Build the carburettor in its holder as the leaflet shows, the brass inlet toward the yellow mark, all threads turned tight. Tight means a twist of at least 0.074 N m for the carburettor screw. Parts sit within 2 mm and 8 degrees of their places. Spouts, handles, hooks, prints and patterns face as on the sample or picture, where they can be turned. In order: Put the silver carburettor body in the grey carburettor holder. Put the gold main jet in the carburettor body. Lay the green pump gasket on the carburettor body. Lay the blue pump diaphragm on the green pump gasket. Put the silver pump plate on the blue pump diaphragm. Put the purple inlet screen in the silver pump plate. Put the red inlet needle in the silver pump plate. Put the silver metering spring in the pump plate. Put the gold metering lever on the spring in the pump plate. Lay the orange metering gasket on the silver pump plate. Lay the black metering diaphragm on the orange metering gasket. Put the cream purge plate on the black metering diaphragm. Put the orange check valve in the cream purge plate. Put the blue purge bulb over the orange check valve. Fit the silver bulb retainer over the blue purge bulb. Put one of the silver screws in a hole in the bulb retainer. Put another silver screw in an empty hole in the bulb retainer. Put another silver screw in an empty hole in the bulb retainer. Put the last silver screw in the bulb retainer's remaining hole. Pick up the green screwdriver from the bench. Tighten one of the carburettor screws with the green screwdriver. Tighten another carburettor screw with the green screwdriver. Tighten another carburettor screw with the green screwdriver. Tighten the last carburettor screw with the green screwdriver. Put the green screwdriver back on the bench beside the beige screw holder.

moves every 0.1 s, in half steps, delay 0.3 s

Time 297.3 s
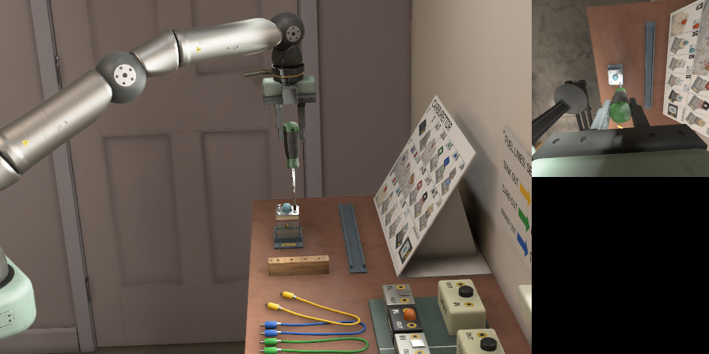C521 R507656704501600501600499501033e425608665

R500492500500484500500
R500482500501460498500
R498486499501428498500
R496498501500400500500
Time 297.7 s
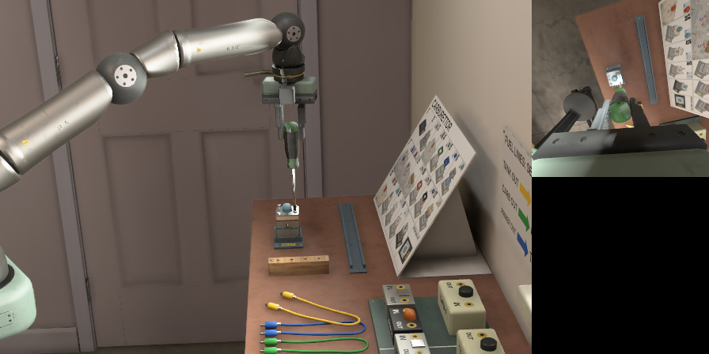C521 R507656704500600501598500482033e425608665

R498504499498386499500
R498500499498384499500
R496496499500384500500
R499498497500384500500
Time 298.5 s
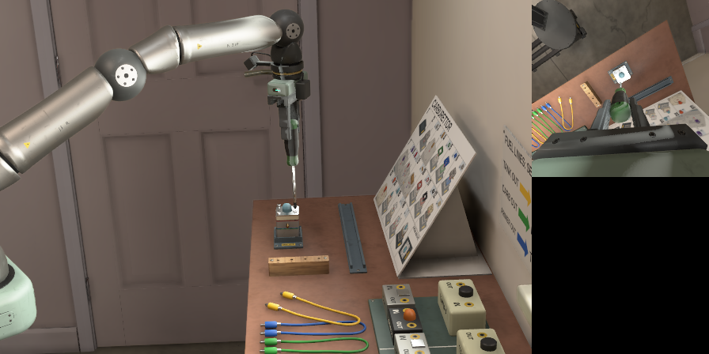C521 R506654703500600501532499595033e425605662

R501500498500384500500
R501500498501384498500
R503498499501384498500
R503498499498384499500
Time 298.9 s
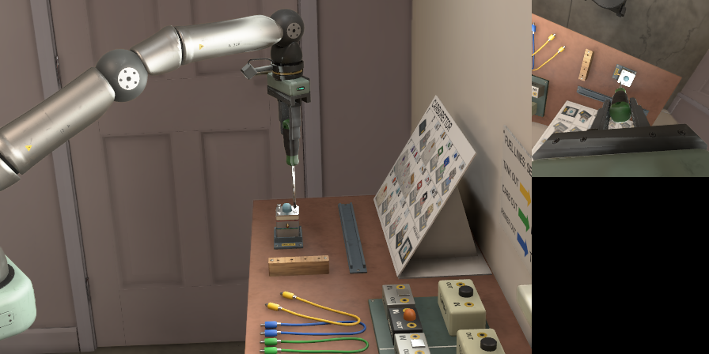C521 R506654703500600501456500590033e427606661

R503500499498384499500
R502498501500382500500
R501496503500382500500
R501500503501384498500
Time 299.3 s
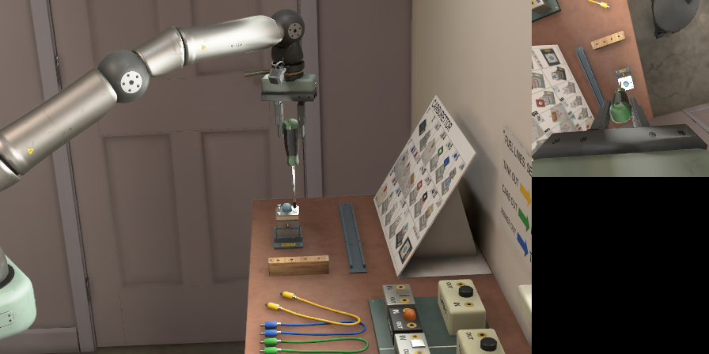C521 R507654702500600500401500511033e428606659

R502500501501384498500
R502500501498392499500
R501510503498424499500
R499516502500466500500
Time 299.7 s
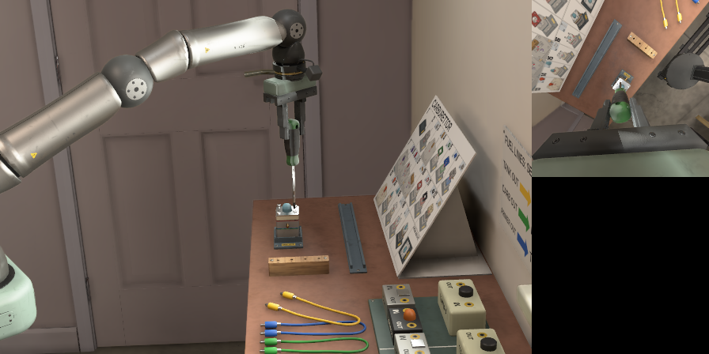C521 R507654703500600500423500437033e429607658

R499508497502530501500
R499506497502586501500
R498506499499608502500
R497506501499612502500
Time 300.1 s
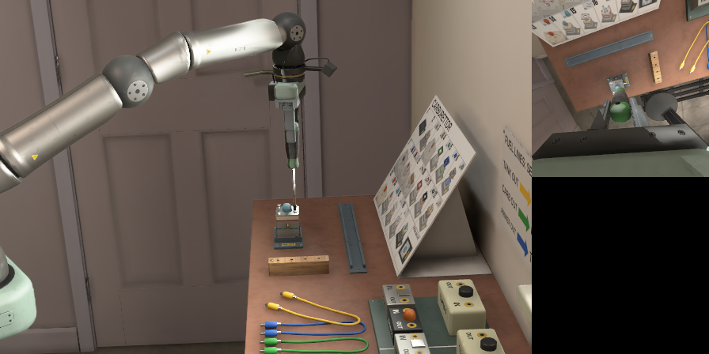C521 R507656703501600500480500402033e429608657

R497506501501614503500
R498506499502614501500
R497506501502614501500
R497506503502614501500
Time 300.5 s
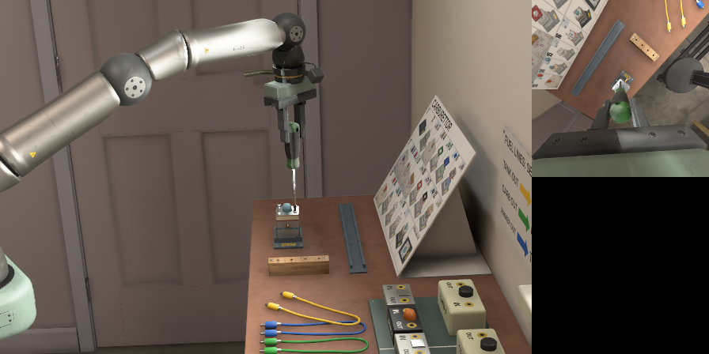C521 R507656702501600500420501440033e429607658

R497506503502614501500
R499506504501614503500
R499506504501614503500e494504517
R499506504502614501500
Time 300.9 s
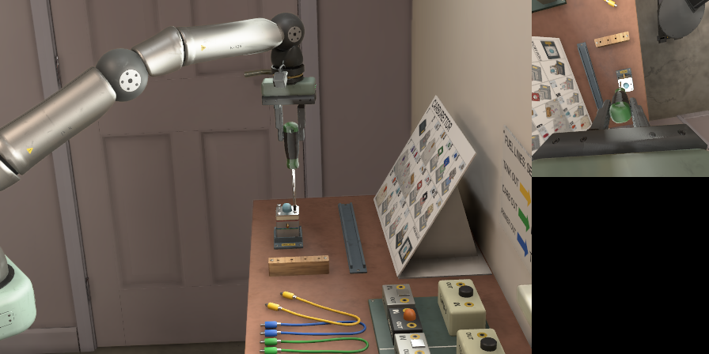C521 R506656702501600500402501522033e427605659

R499506504502614501500
R501506504502614501500
R501506504502616501500
R502506505502614501500
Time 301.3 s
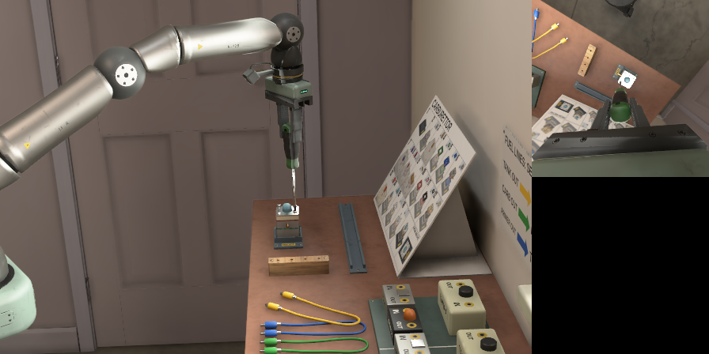C521 R506656702500600500444500583033e425604662

R502506505502614501500
R503506503502614501500
R503506503502614501500
R503506503500614500500
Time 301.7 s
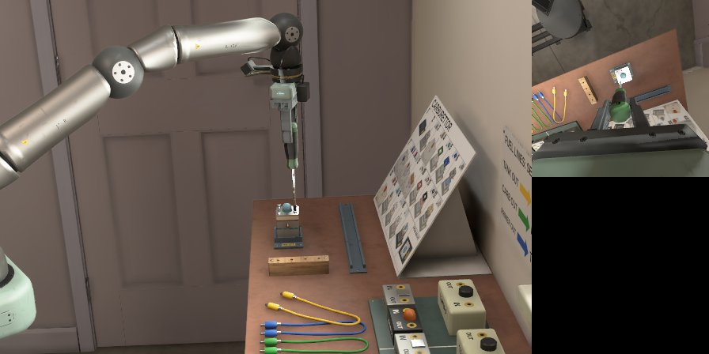C521 R506656703500600501537499593033e425605664

R503506503500614500500
R504506501500606500500
R504506501500566500500
R502506501500524500500
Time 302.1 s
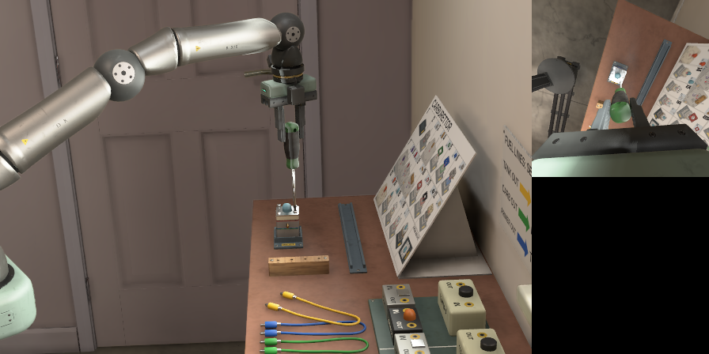C521 R506656704500600501595499532033e424607665

hold
hold
R502492501500484500500
R500482500500462500500
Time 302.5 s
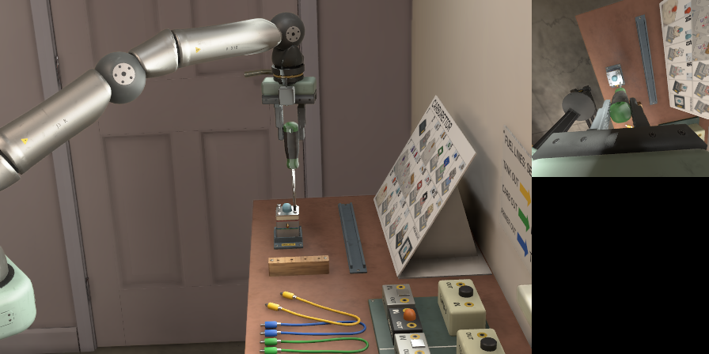C521 R507656704501600500599499483033e425608666

R498486499501430498500
R497498501501400498500
R498502499498386499500
R499500497498384499500
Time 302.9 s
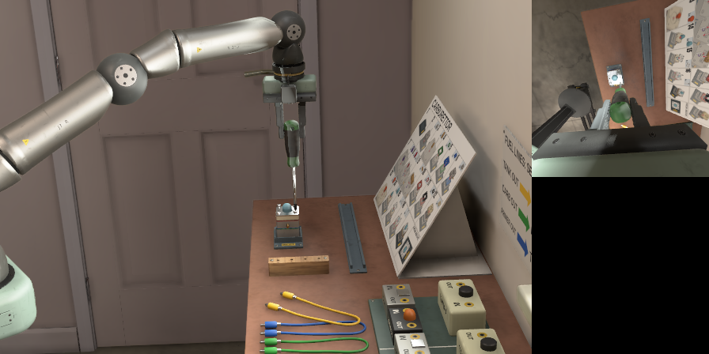C521 R507655704500600500600500492033e425608665

R496498499500384500500
R497498497500384500500
R499500496498384499500
R499498497498384499500
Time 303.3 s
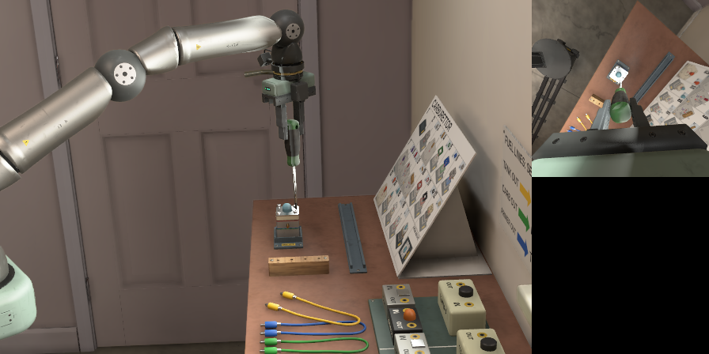C521 R507654704501600501578499563033e425606664

R500500500500384500500
R501500496500384500500
R501500496498384499500
R501498498498384499500
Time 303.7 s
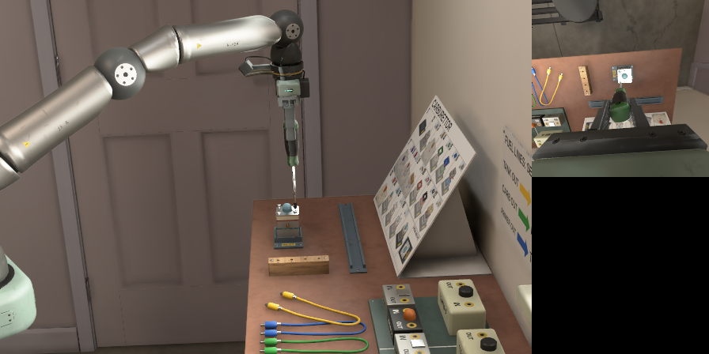C521 R506654703501600501488499599033e425605662

R503498499500384500500
R503498499500384500500
R502498501501384498500
R502498501501384498500
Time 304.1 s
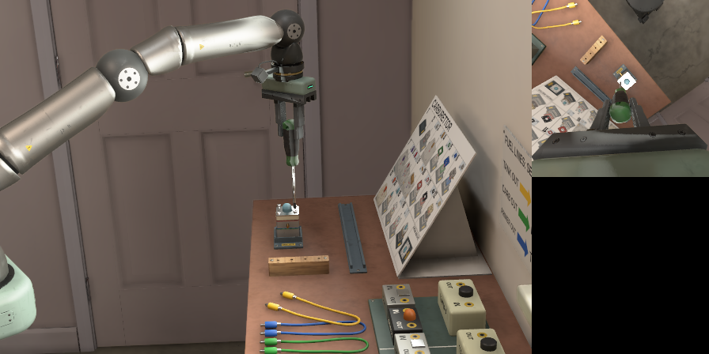C521 R506654703500600500421500562033e427606660

R503498499498384499500
R502500501498384499500
R501500503500384500500
R501500503500390500500
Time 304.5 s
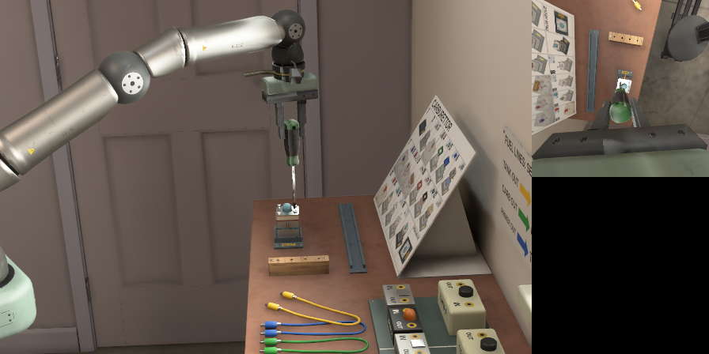C521 R507654702500600501406500466033e428606659

R501510503500422500500
R499516502500466500500
R499510497500530500500
R499506497502586501500
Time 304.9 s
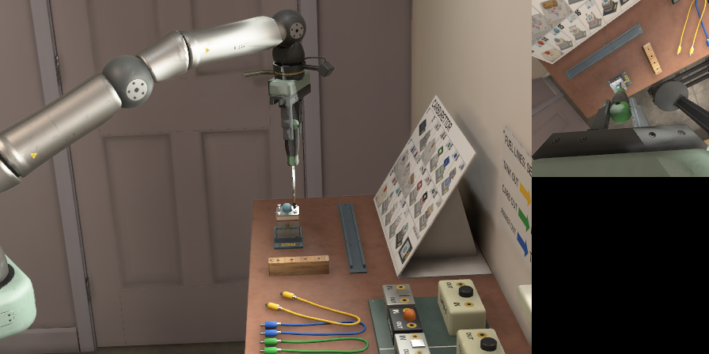C521 R507654703500600500466500406033e429608658

R498506499500608500500
R497506501499612502500
R498506499501614503500
R498506499501616503500
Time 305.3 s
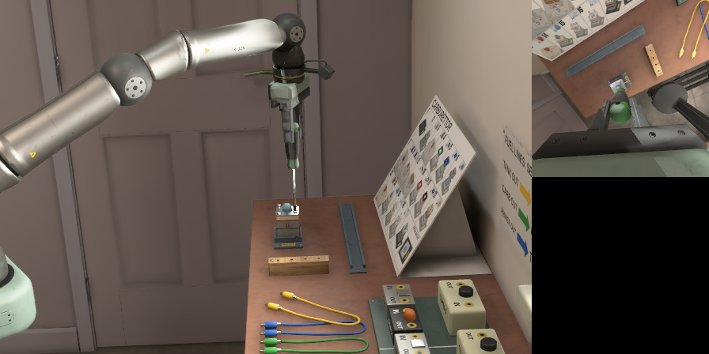C521 R507656703501600501451501413033e429607658

R497506501500614500500
R497506503499614502500
R497506501502614501500e493498514
R497506501502614501500
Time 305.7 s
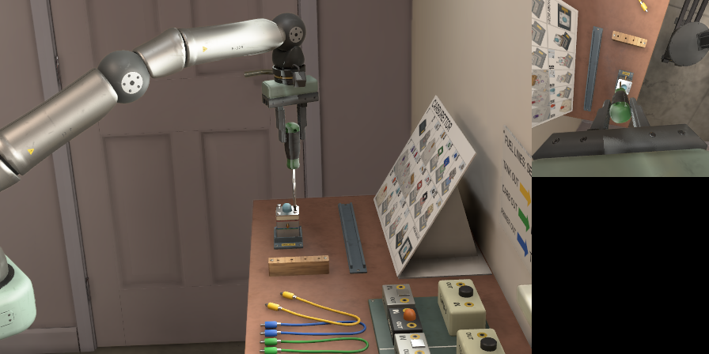C521 R507656702500600501402501480033e428606659

R499506504502614501500
R499506504501614503500
R501506504501614503500
R500506506502614501500
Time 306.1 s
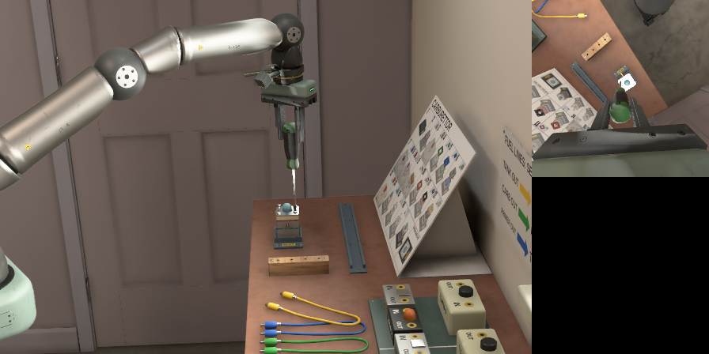C521 R506656702501600501415500552033e426605661

R501506504502614501500
R501506504502614501500
R502506505502614501500
R502506505502614501500
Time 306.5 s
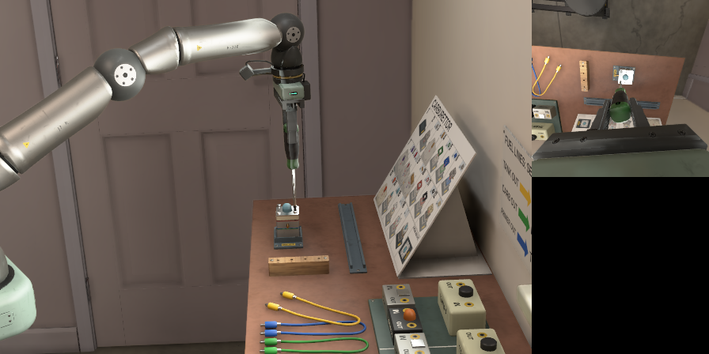C521 R506656703500600501484499599033e425606663

R503506503502614501500
R503506503500614500500
R503506503500614500500
R504506501500606500500
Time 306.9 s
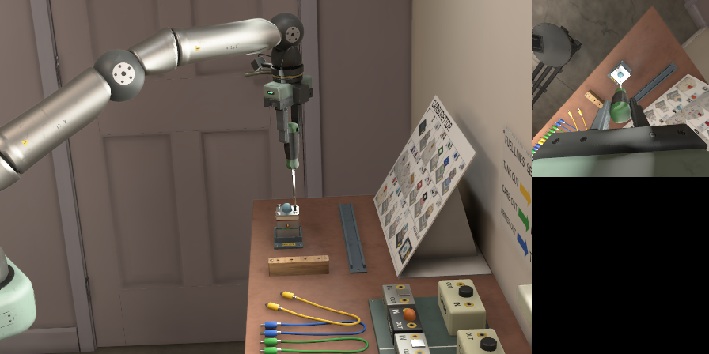C521 R506656703500600501573499569033e425607665

R502506501502566501500
R502506501500524500500
hold
hold
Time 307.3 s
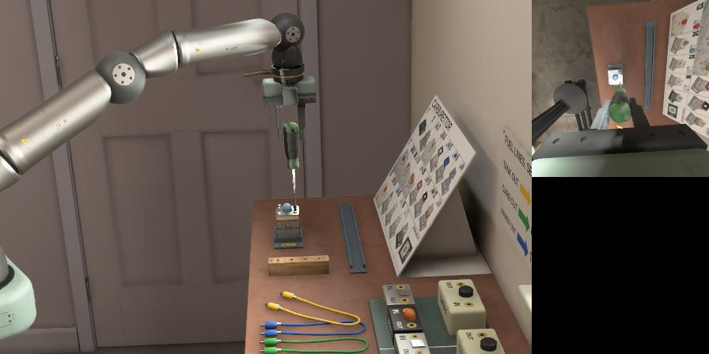C521 R507656704501600500600499492033e425609666

R500492500500484500500
R499482502500462500500
R497486501501430498500
R498498499501400498500
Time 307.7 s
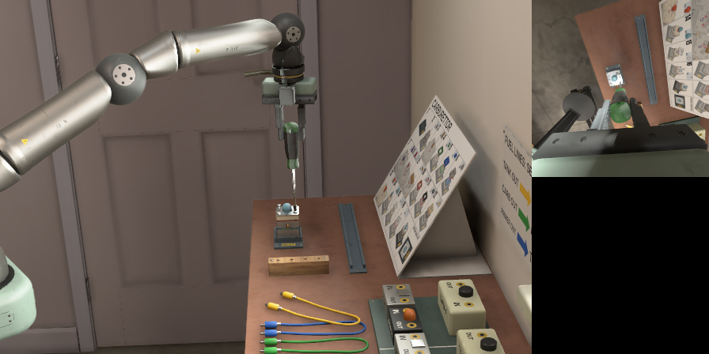C521 R507656704501600500598500482033e425609666

R498502499500386500500
R499502497498384499500
R497498497498384499500
R496496499500384500500
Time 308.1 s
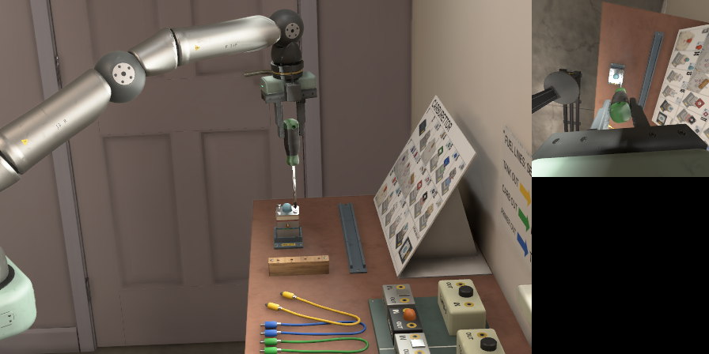C521 R506654704501600501594499534033e425607665

R501500498500384500500
R501500496498384499500
R499498497498384499500
R499498497500384500500
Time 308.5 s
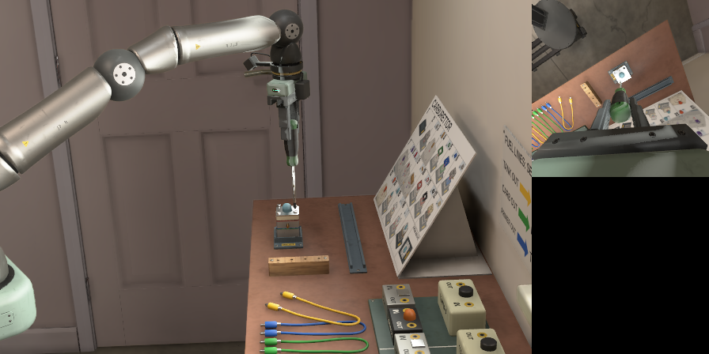C521 R506654703500600501532499595033e425606663

R501498496500384500500
R503500499500384500500
R502500501500384500500
R503498499499384497500
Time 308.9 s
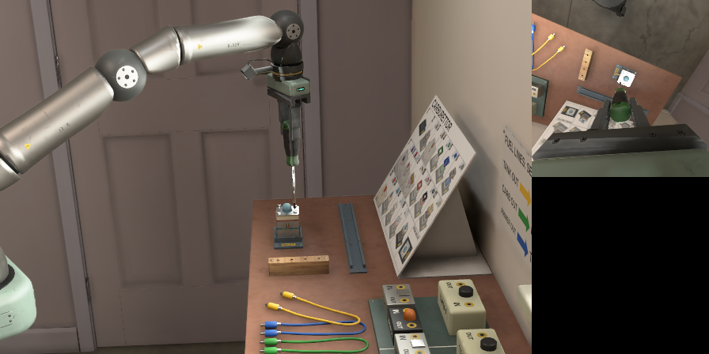C521 R506654703500600501446500584033e426606661

R503498499499384497500
R502498501500384500500
R502500501500384500500
R502500501500384500500
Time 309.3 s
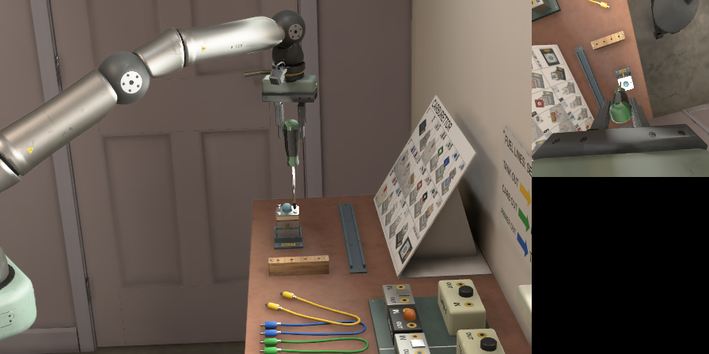C521 R507654702500600500401500510033e427606660

R501498503500384500500
R501502503500390500500
R500508500501422498500
R500514500501466498500
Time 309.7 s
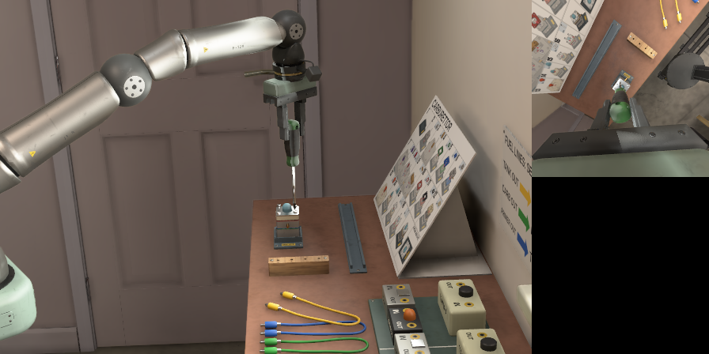C521 R507654703500600500430500429033e429608659

R500512500500530500500
R500506500500586500500
R498506499499610502500
R498506499501614503500e492496512
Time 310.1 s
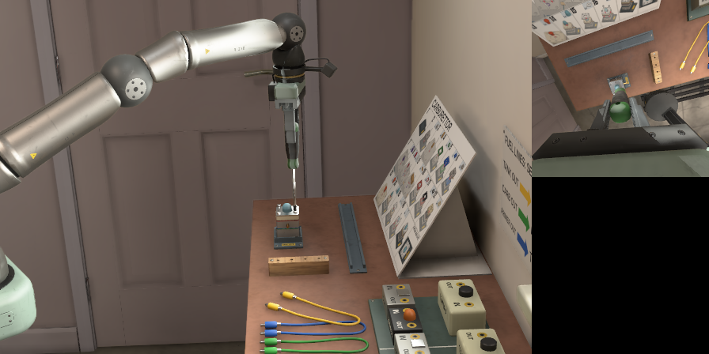C521 R507656703501600501480501402033e429607658

R498506499502614501500
R497506501500614500500
R497506501499614502500
R497506501501614503500
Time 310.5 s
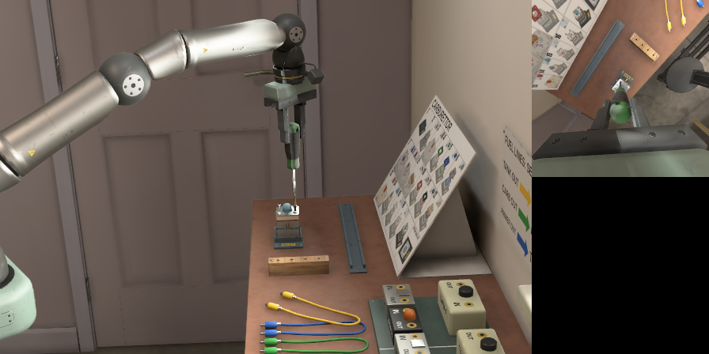C521 R507656702500600501419501441033e428607659

R497506501502614501500
R497506503502614501500
R499506504501614503500
R499506504501614503500
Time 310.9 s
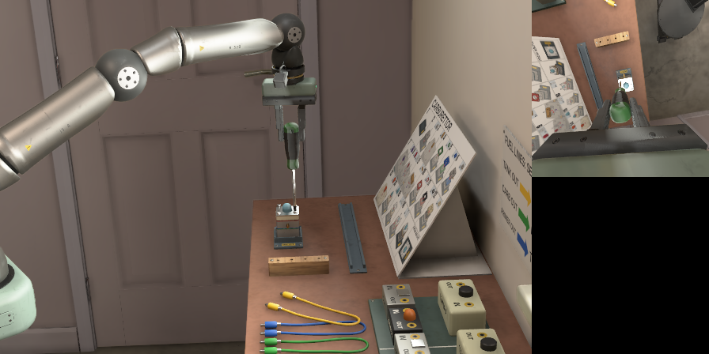C521 R507656702501600501403500523033e426605661

R499506504502614501500
R498506506502614501500
R500506506502614501500
R502506505502614501500
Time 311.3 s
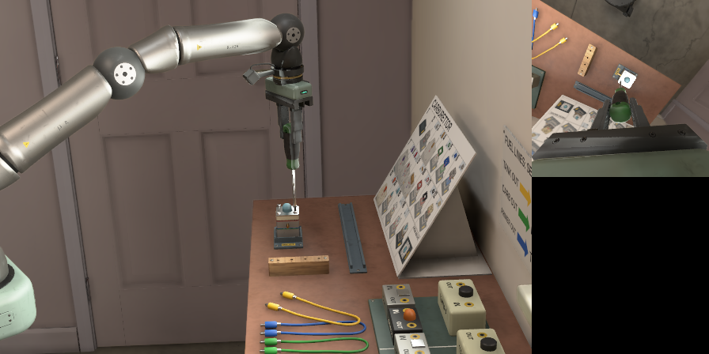C521 R506656702500600501454500589033e425605663

R502506505502614501500
R503506503502614501500
R503506503502614501500
R503506503502614501500
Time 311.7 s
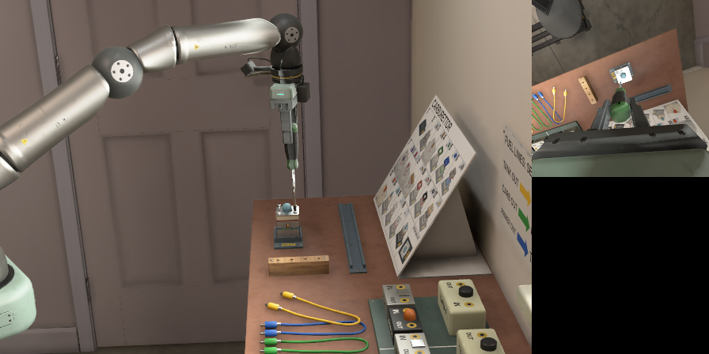C521 R506656703501600501527499596033e424605665

R503506503500614500500
R503506503500606500500
R502506501500566500500
R502506501500524500500
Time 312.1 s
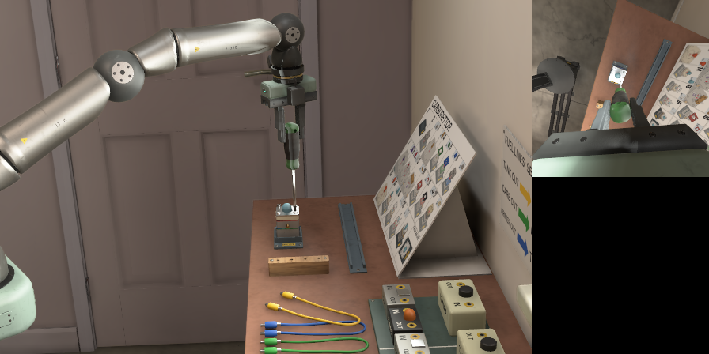C521 R506656703501600501595499532033e424607666

hold
hold
R500492500500484500500
R499482502500462500500
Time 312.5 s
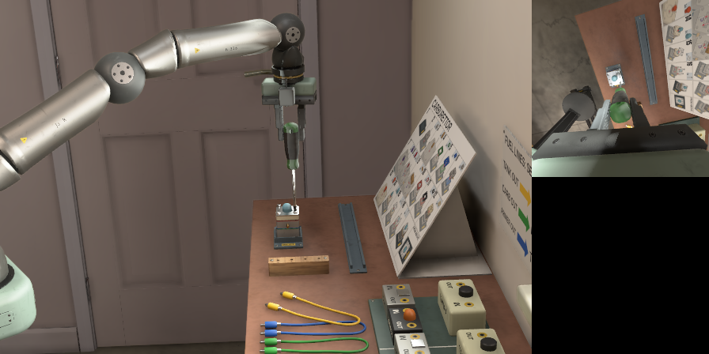C521 R507656704501600500598499482033e424608667

R497486501501428498500
R498498499501398498500
R498502499500388500500
R499502497498386499500
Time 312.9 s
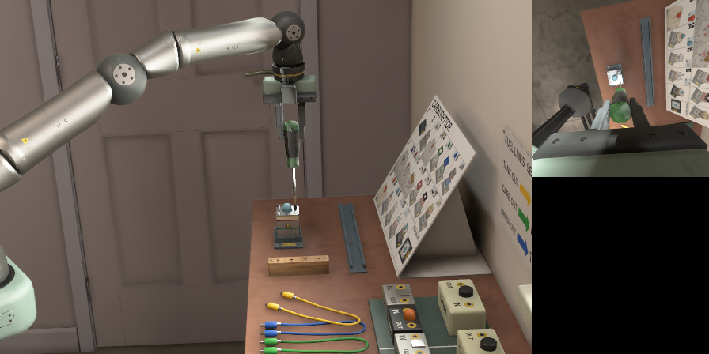C521 R507654704500600500600500496033e425609666

R499498497498384499500
R496496499500384500500
R499500497500384500500
R499500497498384499500
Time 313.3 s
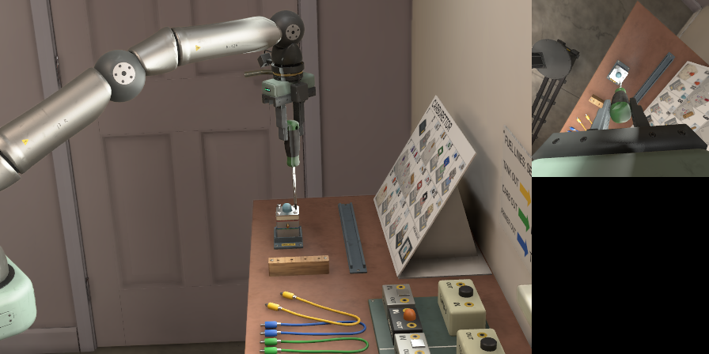C521 R506655703501600501570499571033e424606665

R501498498498384499500
R501498498500382500500
R501500496500384500500
R501500496500384500500
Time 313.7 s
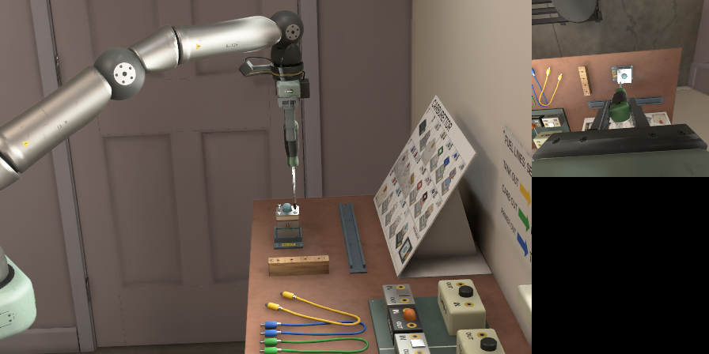C521 R506654703501600501499499600033e425605663

R502500501500384500500
R502498501499384497500
R503498499499384497500
R502496501500384500500
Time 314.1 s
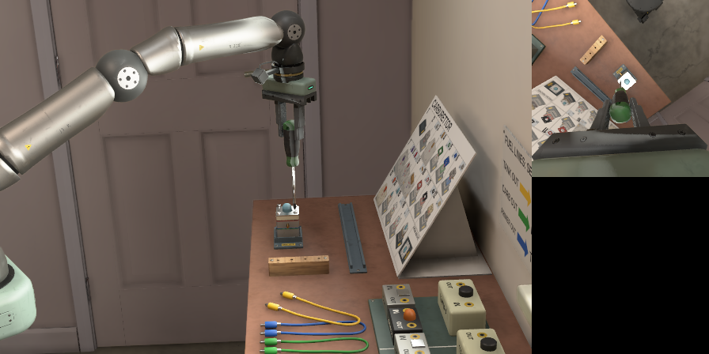C521 R506655702500600501415499552033e427606661

R502500501500384500500
R502500501500384500500
R501498503500384500500
R501502503500390500500
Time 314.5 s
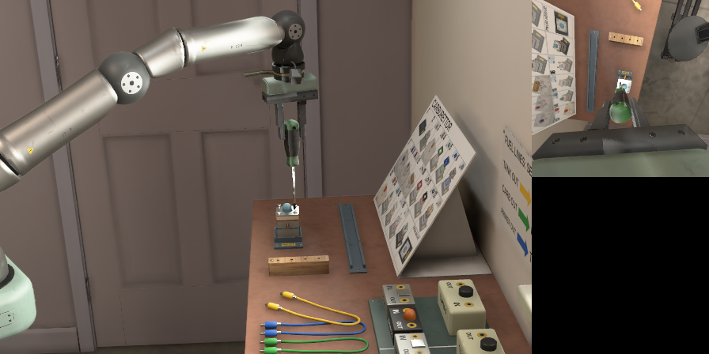C521 R507654703500600500406500466033e428607660

R499508502501422498500e497492501
R500514500501466498500e493490502
R500512500500530500500e497494503
R501506498500586500500
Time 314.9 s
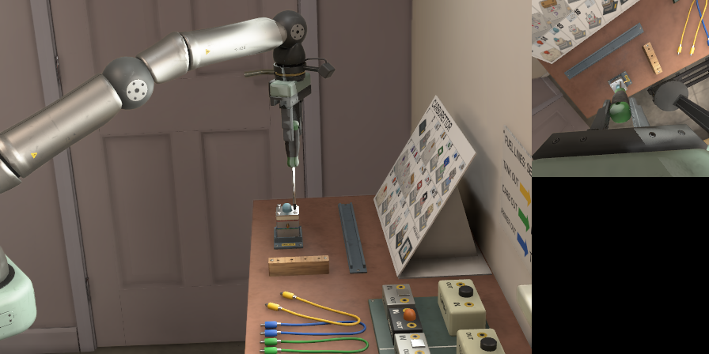C521 R507655703500600500466500406033e429609659

R499506497499608502500
R498506499499614502500
R498506499499614502500
R496506499500614500500
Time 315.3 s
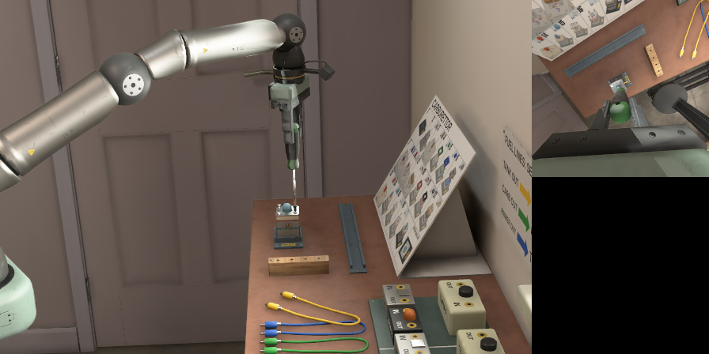C521 R507656703501600501451501413033e428607659

R496506501500614500500
R497506501501614503500
R499506502501614503500
R497506501501614503500
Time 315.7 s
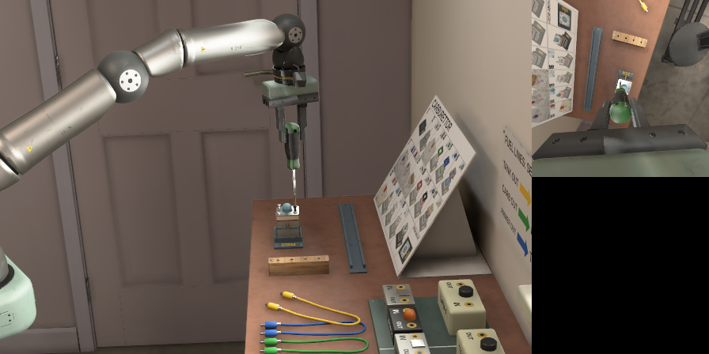C521 R507656702501600500402501480033e427605660

R497506503502614501500
R497506503502614501500
R499506504501614503500
R501506504501614503500
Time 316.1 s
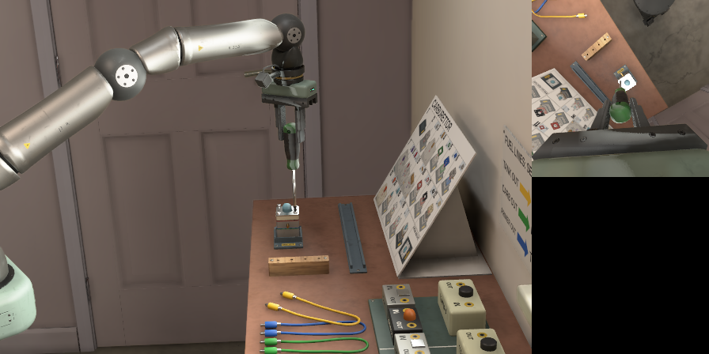C521 R506656702500600501421500561033e425605662

R501506504502614501500
R501506504502614501500
R502506505502612501500
R502506505502612501500
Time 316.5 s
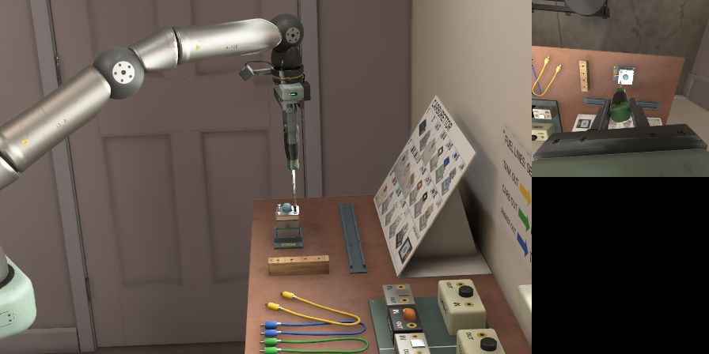C521 R506656703500600501485499599033e424605664

R503506503502614501500
R503506503502614501500
R503506503500614500500
R503506503500606500500
